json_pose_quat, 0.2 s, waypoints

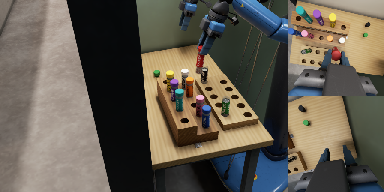R 342 -256 174, 29 -4 -96, -15 -99 0, 44. L 383 99 232, 38 -1 -92, -4 -100 0, 29. Base. Camera 808 1117 832, -14 -79 -60, -97 23 -8
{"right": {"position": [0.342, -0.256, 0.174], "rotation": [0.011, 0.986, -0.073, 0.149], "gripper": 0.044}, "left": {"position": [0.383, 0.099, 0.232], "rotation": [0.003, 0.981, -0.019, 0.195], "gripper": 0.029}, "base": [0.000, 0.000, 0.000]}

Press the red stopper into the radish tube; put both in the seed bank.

{"left": {"position": [0.419, 0.090, 0.246], "rotation": [0.004, 0.980, -0.019, 0.198], "gripper": 0.020}}
